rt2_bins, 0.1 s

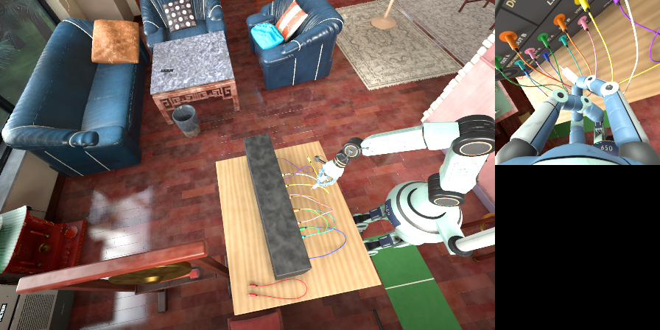R 493 -113 240, 43 16 -89, -74 -50 -45, 12, tips 0 28 100, 6 3 145, -6 3 145. Base. Camera 785 353 1254, 5 -51 -86, -99 6 -9

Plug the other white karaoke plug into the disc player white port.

0 146 124 126 135 126 107 224 128 128 128 128 128 128 128 128 128 128 128 128
